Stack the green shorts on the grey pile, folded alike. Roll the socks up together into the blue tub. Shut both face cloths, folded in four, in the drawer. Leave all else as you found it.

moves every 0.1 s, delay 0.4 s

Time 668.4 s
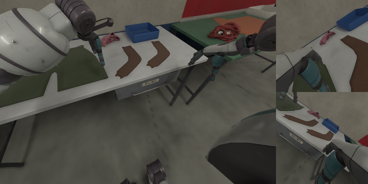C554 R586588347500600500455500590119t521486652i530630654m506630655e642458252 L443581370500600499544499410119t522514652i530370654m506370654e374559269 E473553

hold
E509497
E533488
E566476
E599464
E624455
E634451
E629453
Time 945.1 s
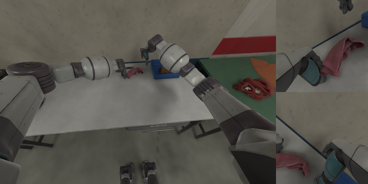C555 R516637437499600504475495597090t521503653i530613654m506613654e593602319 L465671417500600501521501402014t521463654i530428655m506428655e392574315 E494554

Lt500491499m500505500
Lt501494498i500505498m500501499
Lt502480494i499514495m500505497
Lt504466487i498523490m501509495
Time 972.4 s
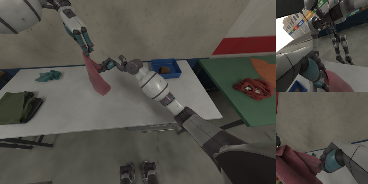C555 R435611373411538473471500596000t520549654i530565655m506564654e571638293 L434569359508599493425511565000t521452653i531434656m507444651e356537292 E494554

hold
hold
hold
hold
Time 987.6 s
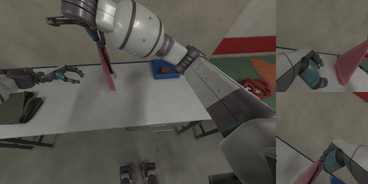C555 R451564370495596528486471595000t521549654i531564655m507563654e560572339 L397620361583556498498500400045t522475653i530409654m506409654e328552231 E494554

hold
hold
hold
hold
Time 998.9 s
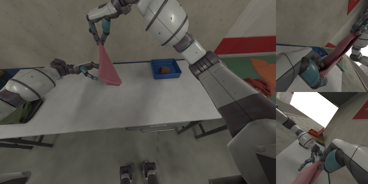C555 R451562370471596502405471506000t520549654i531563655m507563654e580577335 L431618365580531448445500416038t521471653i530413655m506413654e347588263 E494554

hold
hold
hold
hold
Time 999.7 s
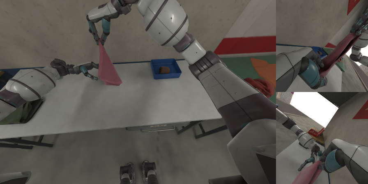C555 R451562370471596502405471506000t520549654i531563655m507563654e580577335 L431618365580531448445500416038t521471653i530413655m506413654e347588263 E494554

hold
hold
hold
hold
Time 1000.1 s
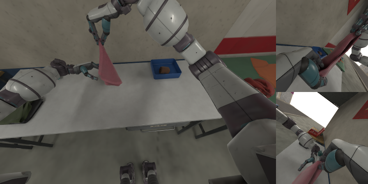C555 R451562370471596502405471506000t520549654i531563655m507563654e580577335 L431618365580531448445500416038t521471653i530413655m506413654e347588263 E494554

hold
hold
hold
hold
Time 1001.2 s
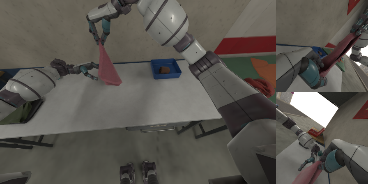C555 R451562370471596502405471506000t520549654i531563655m507563654e580577335 L431618365580531448445500416038t521471653i530413655m506413654e347588263 E494554

L500501498t500497500i500506500m500505500
L500501498t500496500i500506500m500505500
L500501498t500496500i500506500m500505500
Lt500496500i500506500m500505500
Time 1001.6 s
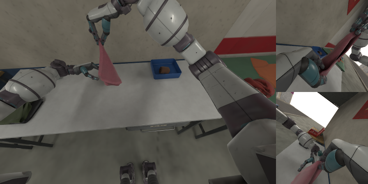C555 R451562370471596502405471506000t520549654i531563655m507563654e580577335 L431619364580531448445500416026t521466653i530420655m506419654e347588262 E494554

Lt500496500i500507499m500505500
Lt500496500i500507499m500505500
Lt500496500i500506500m500505500
Lt500496500i500504500m500505500
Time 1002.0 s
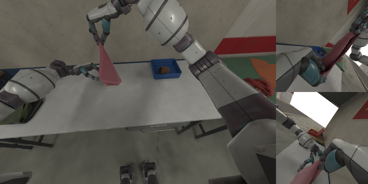C555 R451562370471596502405471506000t520549654i531563655m507563654e580577335 L431619363580531448445500416015t522462653i530428655m506425654e347588261 E494554

Lt500496500i500505499m500505500
Lt500495500m500505500
Lt500494500i500504499m500505500
Lt500497499i500502499m500501499
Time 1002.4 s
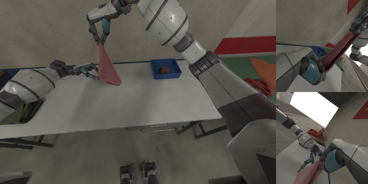C555 R451562370471596502405471506000t520549654i531563655m507563654e580577335 L431619363580531448445500416004t522458653i530435655m506432655e347588261 E494554

Lt501483494i499513495m500505497
Lt503469488i499522491m501510495
Lt504461482i498528487m501513494
hold
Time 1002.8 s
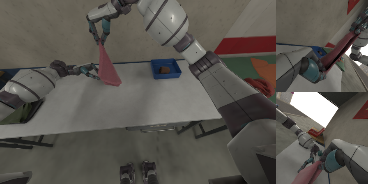C555 R451562370471596502405471506000t520549654i531563655m507563654e580577335 L431619363580531448445500416000t522456654i530435655m506437655e347588261 E494554

Lt505461482i500528487
hold
hold
Lt504461482
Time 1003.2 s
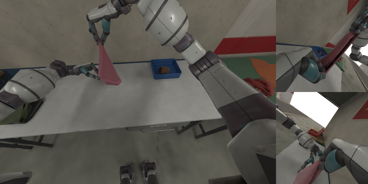C555 R451562370471596502405471506000t520549654i531563655m507563654e580577335 L431619363580531448445500416000t521455654i529437655m505442652e347588261 E494554

hold
hold
hold
hold
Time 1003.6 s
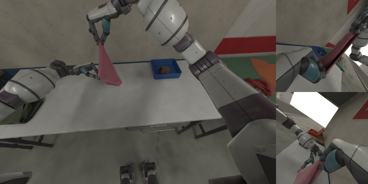C555 R451562370471596502405471506000t520549654i531563655m507563654e580577335 L431619363580531448445500416000t522454654i531437655m506449649e347588261 E494554

hold
hold
hold
hold
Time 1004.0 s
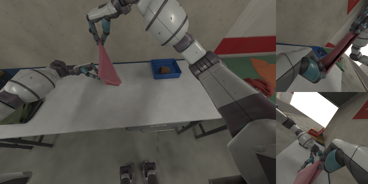C555 R451562370471596502405471506000t520549654i531563655m507563654e580577335 L431619363580531448445500416000t522454654i531437655m506449649e347588261 E494554

hold
hold
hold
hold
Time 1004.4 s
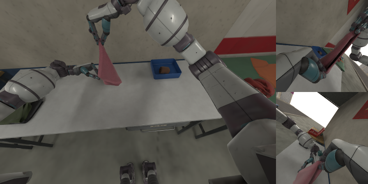C555 R451562370471596502405471506000t520549654i531563655m507563654e580577335 L431619363580531448445500416000t522454654i531437655m506449649e347588261 E494554

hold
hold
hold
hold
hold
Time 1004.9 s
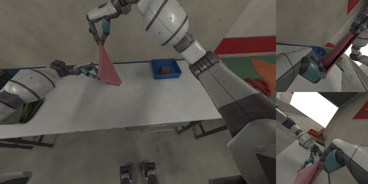C555 R451562370471596502405471506000t520549654i531563655m507563654e580577335 L431619363580531448445500416000t522454654i531437655m506449649e347588261 E494554

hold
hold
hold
R502501499500502499500 L498498499501499502500
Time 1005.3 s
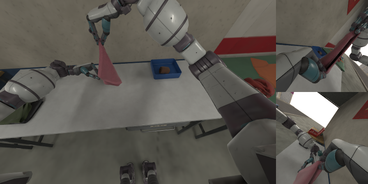C555 R451562370471596502405471506000t520549654i531563655m507563654e580577335 L431619363580531448445500416000t522454654i531437655m506449649e347588261 E494554

R505502499499505499500 L496496498502498504500
R506502498499506500500 L495494498503497505500t504461482
R507503498499507500500 L495495498503496506500
R506504498499507500500 L495495498504496506500
R507504499499508499500 L494494498504496506500
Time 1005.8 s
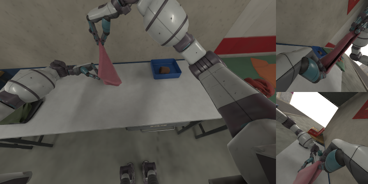C555 R451562370471596502404471507000t520549654i531563655m507563654e581576335 L431619363580532449446500416000t522454654i531437655m506449649e346587261 E494554

R507505498499509499500 L494494498504495507500
R508505498499510499500 L493492498505495507500
R509506497498511499500 L493491497505495508500
R510507497498512499500 L493491497505494509500e489479485
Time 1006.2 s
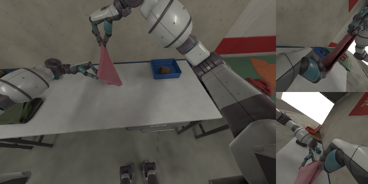C555 R454563369472596504406472517000t520549654i531563655m507563654e585577333 L429617362579541455450500413000t522454654i531437655m506449649e342583257 E494554

R510508498498512499500 L493491497506493510500
R509509498498513499500 L493490496507493510500
R509511497498514499500 L493491496507493510500
R509510497498515499500 L493490496506493511500
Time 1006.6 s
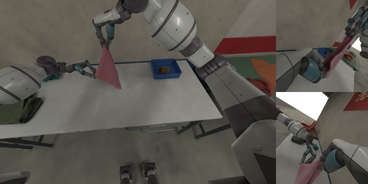C555 R457566369474596505409474532000t520549654i531563655m507563654e589578332 L426615362577552463457501410000t522454654i531437655m506449649e338577251 E494554

R509511497498515499500 L494489496506492512500
R509512498498515499500 L495488497506492513500
R509514498498515499500 L496489496504491513500
R508515498498515500500e504505497 L496489496503491513500
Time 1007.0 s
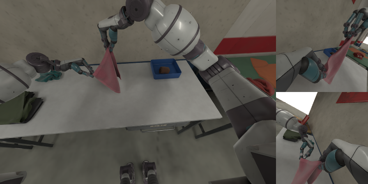C555 R461570368476597507417476549000t520549654i531563655m507563654e594580330 L423612361571566477466504406000t522454653i531437655m506449649e334568244 E494554

R508515497498514500500 L497490496503491512500
R508516498498514499500 L498490496503491512500
R506515498498513499500 L498491495503492512500
R505516498498513500500 L497492495503492512500
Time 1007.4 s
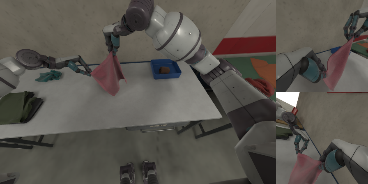C555 R465575367479597509428478566000t520549654i531563655m507563654e596582328 L420608361561578489475506403000t522454653i531437655m506449649e330560238 E494554

R505516498498512500500 L498492496502493511500
R505515499498511500500 L499492497502493510500
R504514499498510500500 L500493497502493510500
R504514499499509500500 L500494497502494509500
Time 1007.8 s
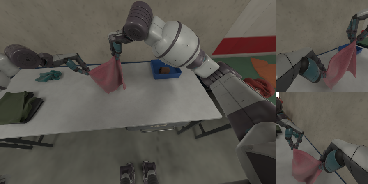C555 R469582366481598510445481581000t520549654i531564655m507563654e597585326 L418604359545589501488507401000t522453653i531437655m506449649e329555234 E494554

R503512499499509499500 L500495497501495508500
R503512499499508499500 L500495497501495507500
R502511499499507500500 L501495497501496506500
R502510499499506500500 L501496497501496506500e501497506
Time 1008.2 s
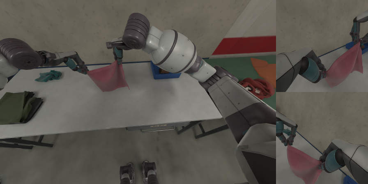C555 R471589365482598510460483590000t520550654i531564655m507563654e596589325 L417600358531595509498510400000t522453653i531437655m506449649e329554234 E494554

R502509499499506500500 L501496498501496506500
R502508499499506500500 L500496498501497505500
R501506500 L500499499501498503500
hold
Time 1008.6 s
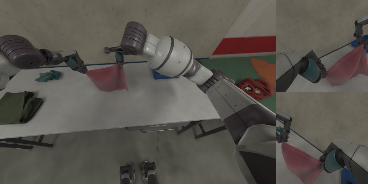C555 R472594365483598511471485594000t520550654i531564655m507563654e594593324 L416598357520597512504512401000t522453653i531437655m506449649e329554236 E494554

R499500500 L500500500
hold
hold
hold
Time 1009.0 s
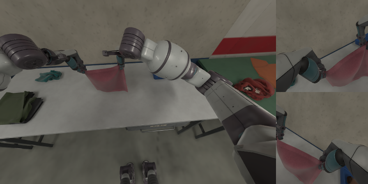C555 R473597365483598511478486596000t521550654i531564655m507563654e593595323 L416597356513598515508514401000t522453653i531437655m506449649e330554238 E494554

hold
hold
hold
hold
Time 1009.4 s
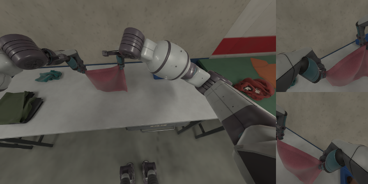C555 R473597365484598511478486596000t521550654i531564655m507563654e593595323 L416597356512598515508514401000t522453653i531436655m506449649e330554238 E494554

hold
hold
hold
hold
